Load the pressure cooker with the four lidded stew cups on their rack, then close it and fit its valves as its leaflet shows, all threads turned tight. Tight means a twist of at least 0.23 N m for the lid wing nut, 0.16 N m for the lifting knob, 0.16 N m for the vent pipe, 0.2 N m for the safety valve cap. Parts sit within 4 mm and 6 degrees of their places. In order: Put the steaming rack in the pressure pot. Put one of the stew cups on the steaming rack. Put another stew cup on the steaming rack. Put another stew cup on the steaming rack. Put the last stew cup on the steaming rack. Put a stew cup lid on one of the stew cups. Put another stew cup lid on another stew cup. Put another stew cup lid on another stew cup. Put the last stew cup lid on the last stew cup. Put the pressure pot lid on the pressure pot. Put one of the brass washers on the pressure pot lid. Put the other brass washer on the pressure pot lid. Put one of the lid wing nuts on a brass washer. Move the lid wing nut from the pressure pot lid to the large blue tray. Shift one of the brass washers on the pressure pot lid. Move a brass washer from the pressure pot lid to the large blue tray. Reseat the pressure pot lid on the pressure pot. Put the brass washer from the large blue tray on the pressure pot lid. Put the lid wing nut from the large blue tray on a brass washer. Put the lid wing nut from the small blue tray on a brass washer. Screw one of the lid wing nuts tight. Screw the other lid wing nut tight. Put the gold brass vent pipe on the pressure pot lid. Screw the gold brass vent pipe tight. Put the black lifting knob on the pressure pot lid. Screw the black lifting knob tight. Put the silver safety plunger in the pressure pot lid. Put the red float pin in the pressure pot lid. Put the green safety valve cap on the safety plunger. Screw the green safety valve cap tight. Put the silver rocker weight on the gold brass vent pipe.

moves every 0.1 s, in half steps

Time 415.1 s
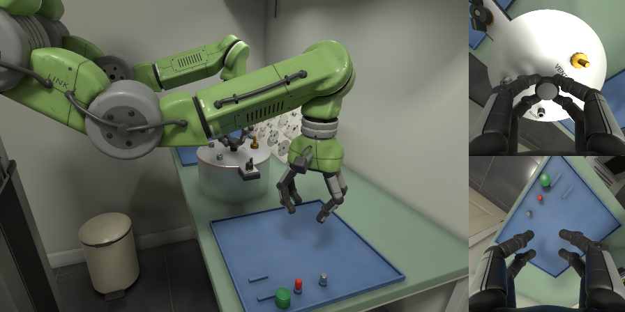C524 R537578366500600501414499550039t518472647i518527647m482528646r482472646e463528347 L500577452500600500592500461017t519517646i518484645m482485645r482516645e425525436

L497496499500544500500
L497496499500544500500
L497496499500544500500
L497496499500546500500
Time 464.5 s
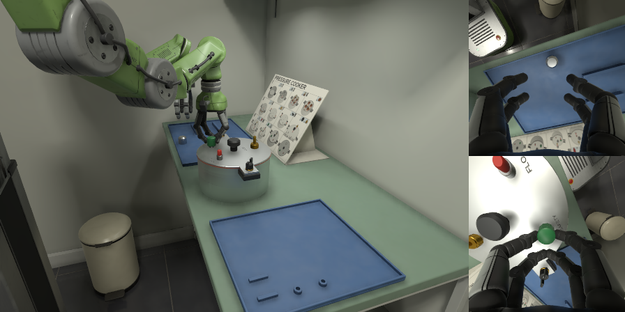C524 R483579465500600500404500529019t517482646i518517646m482504645r482495645e457523391 L448578537500600500501500600061t519538646i518461647m482461646r482539646e415527468

R517498484500622500500
R516498480500622500500
R512498477498622501500
R507498475498622501500
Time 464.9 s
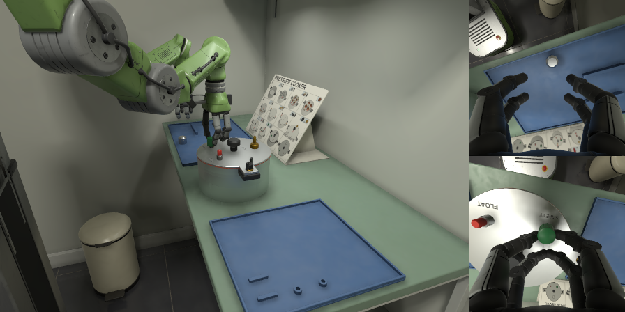C524 R486579462500600501450499587019t517482645i518518646m482504645r482495645e459526390 L449578537500600500501500600061t519538646i518461647m482461646r482539646e415527468

R502498475500622500500
R498498475500622500500
R494498476500622500500
R491498478498622501500
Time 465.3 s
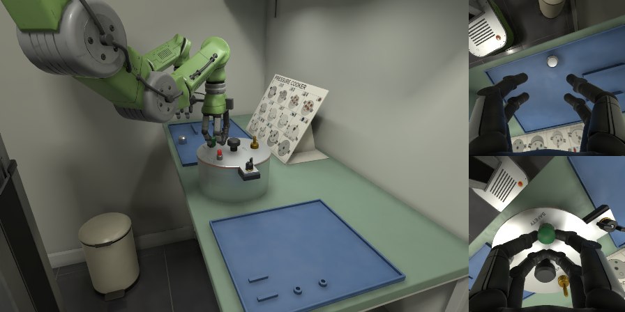C524 R487579458501600500543499590019t518482646i518517646m482504645r482495645e458529387 L449578537500600500501500600061t519538646i518461647m482461646r482539646e415527468

R488498481501614502500
R491498489501572502500
R493498494500530500500
Rt501529484i499457473
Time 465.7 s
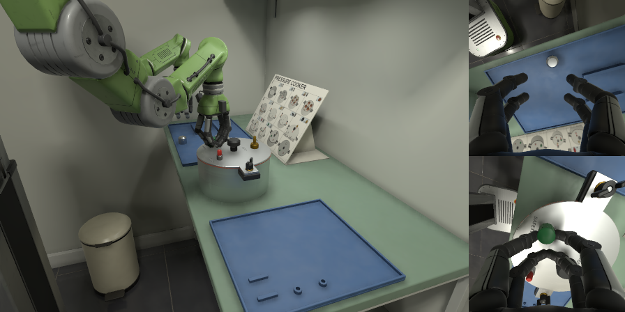C524 R485579456500600500578500563019t518482646i518517646m482504645r482495645e457531385 L448578537500600500501500600061t519538646i518461647m482461646r482539646e415527468

Ri499457473
R497496499t501523490i499466482m500468479r500531480
R497496499501494502500t500508497i500487495m500488494r500512494
R498496501501490502500t499500500i500500501m500501500r500499500
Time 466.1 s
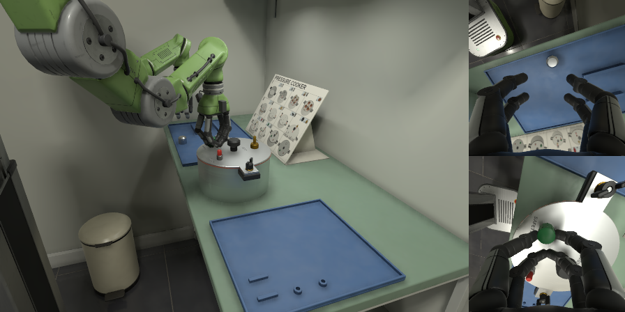C524 R485579456500600500576500565021t518481646i518518646m482505646r482494646e457531385 L448578537500600500501500600061t519538646i518461647m482461646r482539646e415527468

R498496501501486502500t500499500i500501500
R500498500500482500500t500499500i500501500m500501500r500499500
R500498500500474500500t500498499i500501499m500501499r500499499
R503498501500460500500t500495500i500504500m500506500r500494500
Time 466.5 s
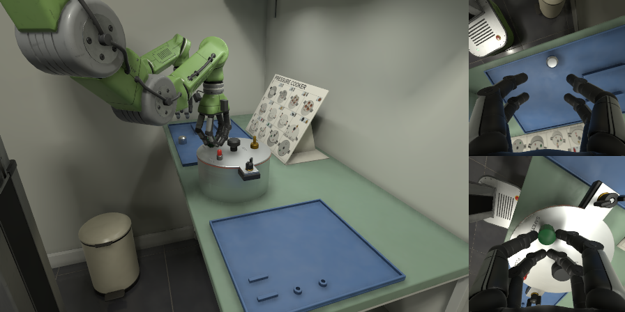C524 R485579457499600500566500575026t517479646i518521647m482507646r482492645e458530386 L448578537500600500501500600061t519538646i518461647m482461646r482539646e415527468

R505494507500430500500t501494500i500505499m500512500r500487500
R507490510500400500500t501497501i500504500m500514501r500487501
R504486515500382500500t501500501i500501500
R500486515502378499500t500503500i500498500m500506500
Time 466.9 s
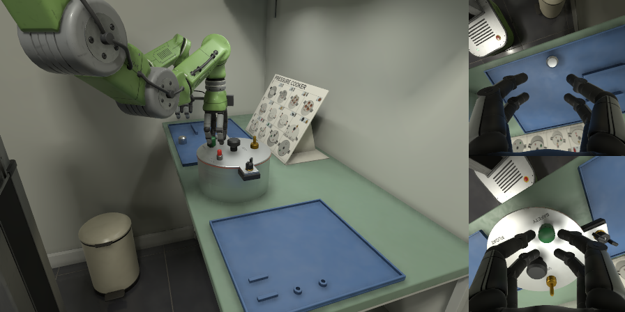C524 R487577460500600500501501600034t518475647i518525646m482520647r482479646e459527388 L448578537500600500501500600061t519538646i518461647m482461646r482539646e415527468

R496490515502378499500t500503500m500503500
R493496514500378500500i500498500
R488498512500378500500
R484498509500378500500
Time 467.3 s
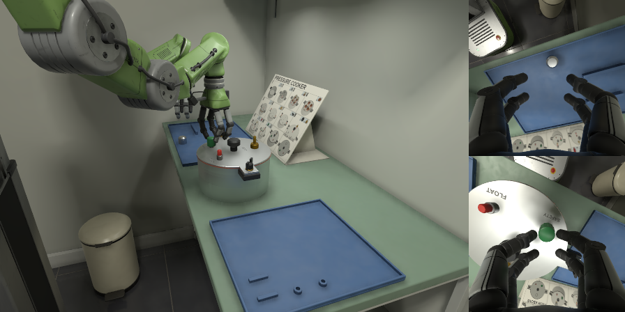C524 R485576463500600500425500566029t518478647i518523646m482522646r482478646e459524391 L448578537500600500501500600061t519538646i518461647m482461646r482539646e415527468

R483498505501380502500
R482498503501378502500
R482498499502378499500
R481498495502378499500
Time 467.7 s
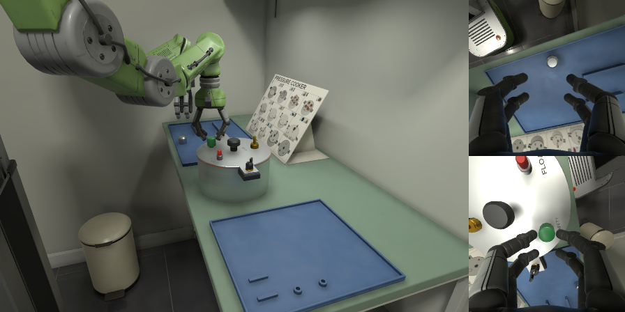C524 R482576464499600500400499497029t518478647i518523646m482522646r482478646e457522391 L448578537500600500501500600061t519538646i518461647m482461646r482539646e415527468

R481498491502378499500
R484498487500378500500
R487498484500380500500
R490498482500380500500
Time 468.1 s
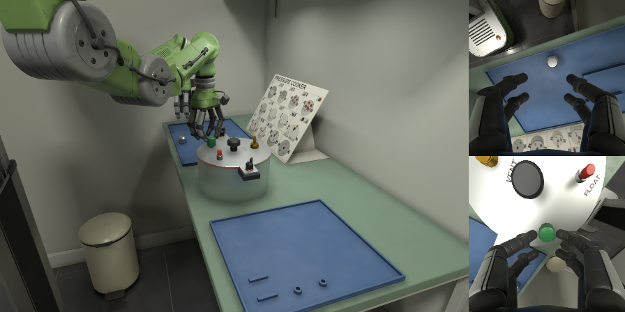C524 R478576462500600500446500416029t518478647i518523646m482522646r482478646e455522389 L448578537500600500501500600061t519538646i518461647m482461646r482539646e415527468

R491500480500378500500
R495498478501378502500
R499498478501378502500
R504498479500380500500
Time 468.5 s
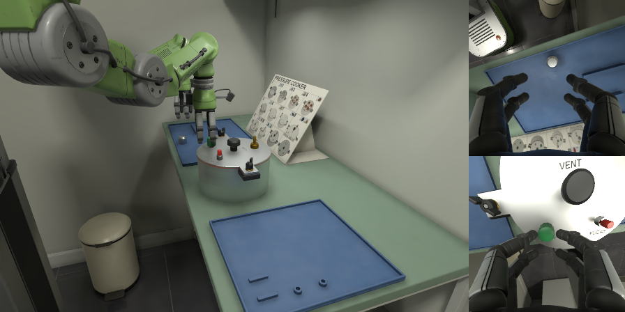C524 R478576459499600500529500404029t518478647i518523646m482522646r482478646e454521386 L448578537500600500501500600061t519538646i518461647m482461646r482539646e415527468

R507500482500378500500
R513500484502378499500
R515504485502378499500
R514508487500380500500
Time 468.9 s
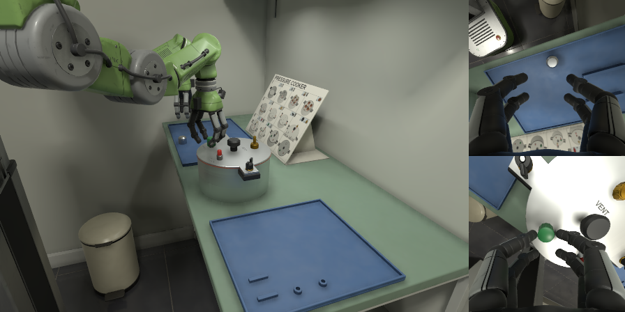C524 R480576456500600500587500450029t518478647i518523646m482522646r482478646e455519383 L448578537500600500501500600061t519538646i518461647m482461646r482539646e415527468

R515510494500384500500
R514508498500396500500
R510504498500430500500
R506500498500464500500
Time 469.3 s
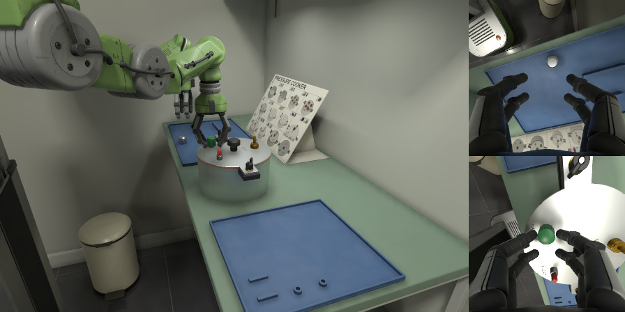C524 R483578455500600499598500517029t518478647i518523646m482522646r482478646e456517383 L448578537500600500501500600061t519538646i518461647m482461646r482539646e415527468

R501500497500486500500
R501500497
Re502486499
Rm500503501
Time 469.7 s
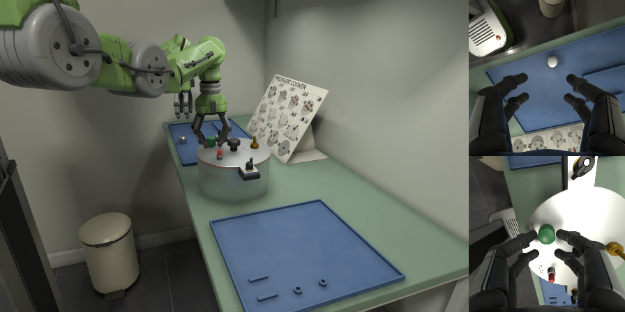C524 R483578455500600499597500523029t518478647i518523646m482520646r482478646e456516383 L448578537500600500501500600061t519538646i518461647m482461646r482539646e415527468

Rm500504501
hold
Rt500503500i500498500m500500501r500502500
R500502496503502501500t500505500i500495500m500496500r500504500
Rt500505500
R500502496t500499500i500495500m500495500r500504500
